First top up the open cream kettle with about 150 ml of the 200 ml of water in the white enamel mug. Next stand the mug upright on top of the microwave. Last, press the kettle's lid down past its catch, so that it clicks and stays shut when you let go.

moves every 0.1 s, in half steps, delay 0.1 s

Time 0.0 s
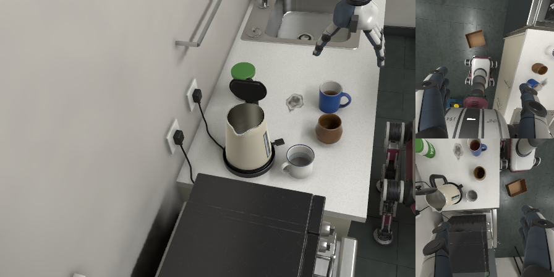C550 R562668453500600500596500473126t500425645i523574647m500574647r477574647e629614496 L668670435500600500404500527126t500576645i523426647m500426647r477426647e745616458

hold
Re490496516
Re474490539
Re462488554
Re455490558
Re451496555
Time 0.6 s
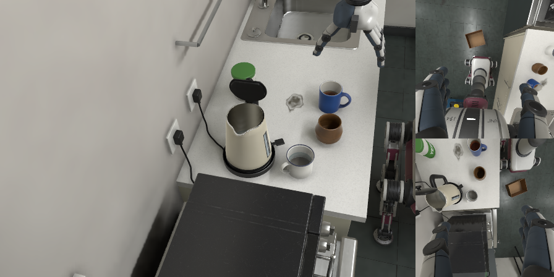C550 R562668453500600500596500473126t500425645i523574647m500574647r477574647e625612502 L668670435500600500404500527126t500576645i523426647m500426647r477426647e745616458

Rt500501500i500499500m500499500r500499500e450502553
R500506500503498501500t500502500e459504535
R497512499505496502500t500508503i500496501m500496501r500496501
R495528498509490505500t500503500i500496500m500496500r500496500
R492546497514482506500t500507502i500496501m500496501r500496501
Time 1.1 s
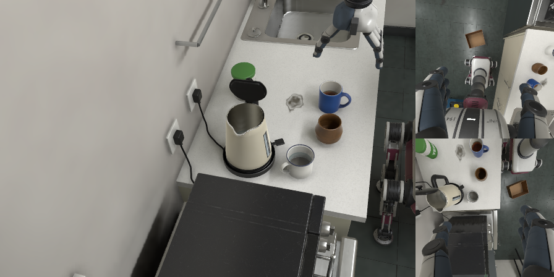C550 R561670453499600503597502475125t500428646i523571647m500571647r477571647e614612512 L668670435500600500404500527126t500576645i523426647m500426647r477426647e745616458

R490566498522476509500t500517503i500492502m500492502r500492502
R486582498531470514500t500502500i500499500m500499500r500499500
R483594497536464516500t500509502i500495501m500495501r500495501
R483602497536460516500t500495498i500502499m500502499r500502499
R483606497537460517500t500492497i500503498m500503498r500503498
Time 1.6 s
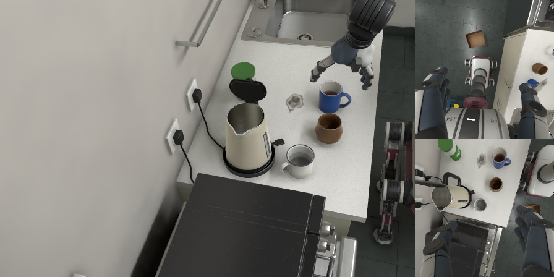C550 R557693453482594528598517508109t500438648i523565648m500565648r477565648e614617498 L668670435500600500404500527126t500576645i523426647m500426647r477426647e745616458

R484606499537460517500
R484606499537460517500
R484606499537460517500e524550411
R482606500537460517500i500501500m500501500r500501500e529562408
R483606502537460517500
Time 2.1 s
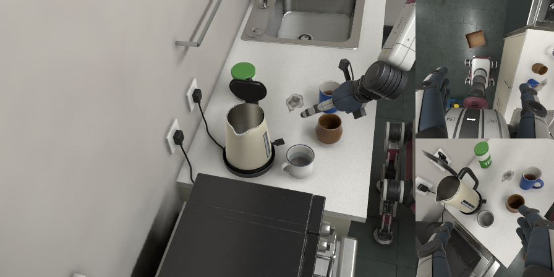C550 R552721453454575546584521550121t500430645i523569646m500569646r477569646e619629475 L668670435500600500404500527126t500576645i523426647m500426647r477426647e745616458

R483608502537460517500
R485608501537460517500
R485604501536462516500e528602420
R485600501535462517500e527608431
R485588501529466515500e528604444
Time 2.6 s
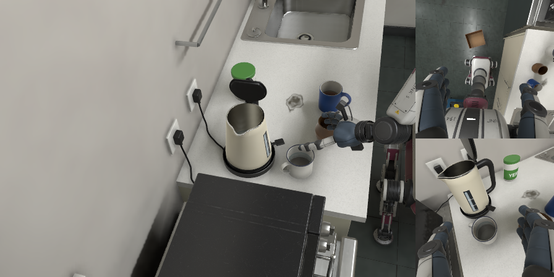C550 R547746454429552548561511579122t500429645i523569646m500569646r477569646e625649457 L668670435500600500404500527126t500576645i523426647m500426647r477426647e745616458

R487572502524472513500
R491550500518480509500
R496534502512488506500
R498516501505494502500
R498506501
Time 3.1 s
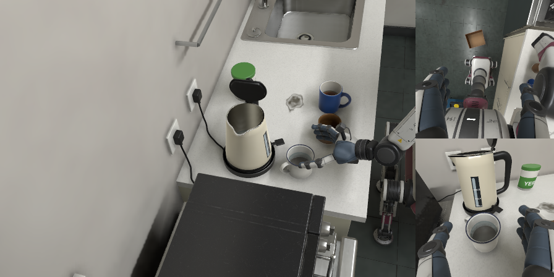C550 R545761454417538541544500590122t500429645i523569646m500569646r477569646e632671447 L668670435500600500404500527126t500576645i523426647m500426647r477426647e745616458

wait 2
Rt500501500i500499500m500499500r500499500
R496508502t500510500i500490500m500490500r500490500
R493522503t500512500i500488500m500488500r500488500
R485542505t500511500i500488500m500488500r500488500
R478556506t500507500i500488500m500488500r500488500
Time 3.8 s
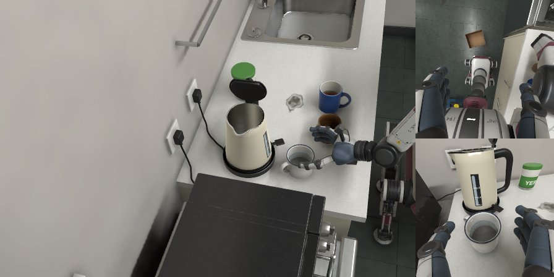C550 R544764454417538541544500590104t500438645i523559647m500559647r477559647e630676446 L668670435500600500404500527126t500576645i523426647m500426647r477426647e745616458

R478558509t500505500i500488500m500488500r500488500
R480552510t500505500i500488500m500488500r500488500
R484542508t500506499i500489500m500489500r500489500
R487532506t500508499i500495500m500495500r500495500
R491524504t500509499i500495500m500495500r500495500
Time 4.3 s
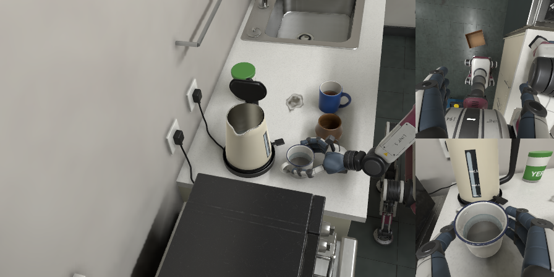C550 R538778456417538541544500590079t500446645i523543647m500543647r477543647e625688446 L668670435500600500404500527126t500576645i523426647m500426647r477426647e745616458

R493520503t500499500i500499500m500499500r500499500
Rt500508501i500495500m500494500r500494500
Rt500519500i500490499m500488499r500488499
R498504501t500528497i500486498m500485498r500485498
R501504502t500527497
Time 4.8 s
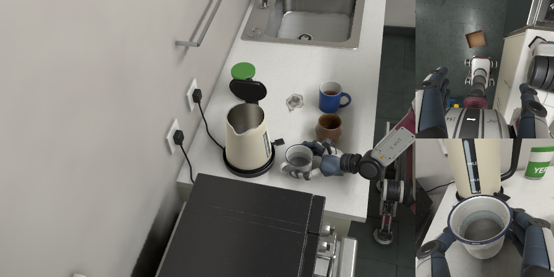C550 R537780457417537541544500590076t500448645i523540647m500541647r477542647e624690446 L668670435500600500404500527126t500576645i523426647m500426647r477426647e745616458

Rt500530496i500484498m500482498r500482498
hold
Ri500485498
hold
hold
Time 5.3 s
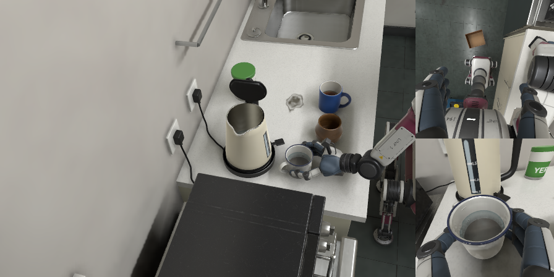C550 R537780457417538540544500590074t500449645i523538646m500540646r477541646e624690446 L668670435500600500404500527126t500576645i523426647m500426647r477426647e745616458

R502496499
R500488500
R497468499500502500500
R494450496497504499500
R487434491494510496500
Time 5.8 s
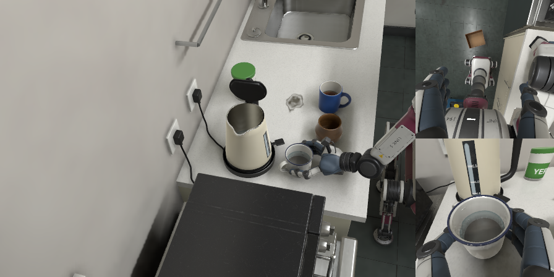C550 R536778457417538541544500590074t500449645i523538646m500540646r477541647e624687446 L668670435500600500404500527126t500576645i523426647m500426647r477426647e745616458

R479422488490514494500
R469414486489516492500
R462412485489516492500
R456412483489518492500
R454416482489518492500
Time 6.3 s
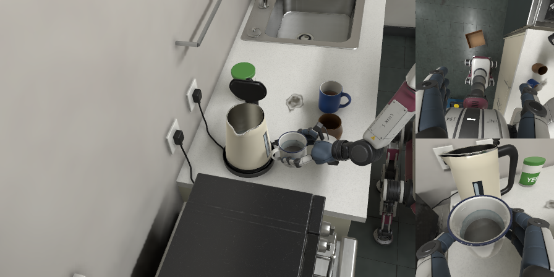C550 R530758454425546547554504584074t500449645i523538646m500540646r477541647e616668452 L668670435500600500404500527126t500576645i523426647m500426647r477426647e745616458

R450418484489516492500
R447418486489516492500
R443420488489518492500
R442422490489516492500
R440428496489516492500
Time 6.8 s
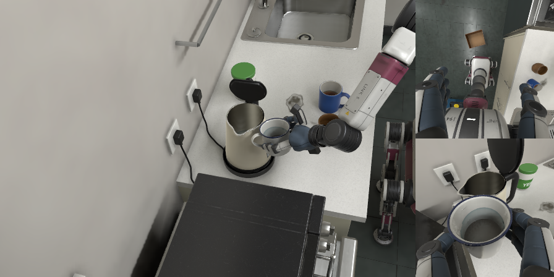C550 R515734450439558554569506572074t500449645i523538646m500540646r477541647e598657465 L668670435500600500404500527126t500576645i523426647m500426647r477426647e745616458

R442434499490514494500
R450450506491512495500
R459466511492510497500
R472482511
R485494510497504499500
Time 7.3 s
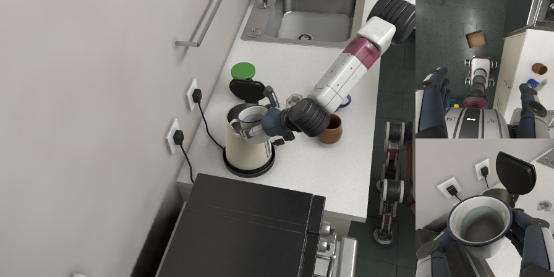C550 R502721451449566555577507563074t500449645i523538646m500540646r477541647e588661471 L668670435500600500404500527126t500576645i523426647m500426647r477426647e745616458

R494498505
hold
R500498500
hold
hold
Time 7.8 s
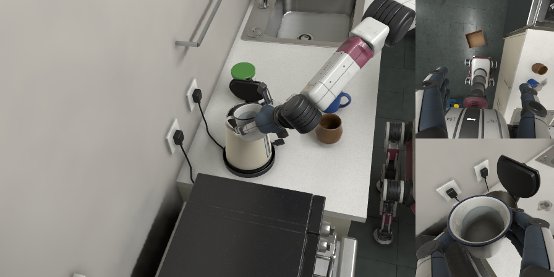C550 R501721452450566556578507562074t500449645i523538646m500540646r477541647e587661471 L668670435500600500404500527126t500576645i523426647m500426647r477426647e745616458

hold
hold
hold
hold
hold
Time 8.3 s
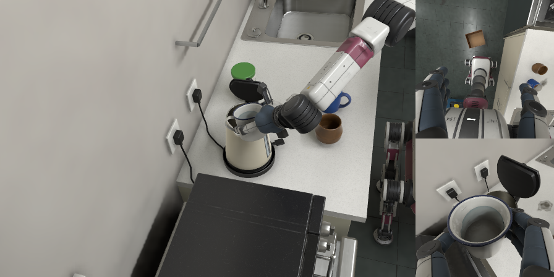C550 R501721452450566556578507562074t500449645i523538646m500540646r477541647e587661471 L668670435500600500404500527126t500576645i523426647m500426647r477426647e745616458

R501498502
R500496504494500496500
R497494508485500492500
R494492514474500488500
R493490517468498484500
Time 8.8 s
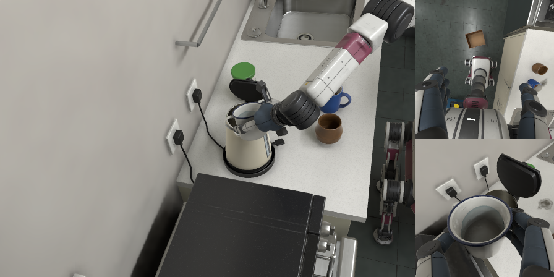C550 R500721453453572551578508561074t500449645i523538646m500540646r477541647e585657476 L668670435500600500404500527126t500576645i523426647m500426647r477426647e745616458

R496490515464498482500
R496492511464500482500
R497494508467500483500
R496496506467500483500
R498496505470500483500
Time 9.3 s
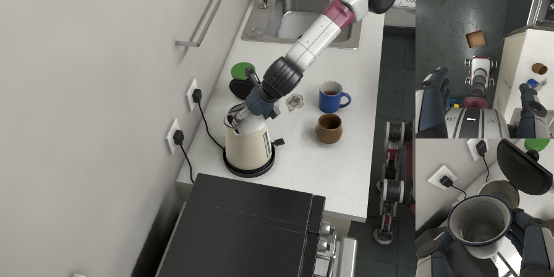C550 R499720456466591525580514559074t500449645i523538646m500540647r477541647e578648492 L668670435500600500404500527126t500576645i523426647m500426647r477426647e745616458

R498496505473500486500
R499496503480500490500
R499498503486500494500
R499500503488500494500
R499500503488500494500
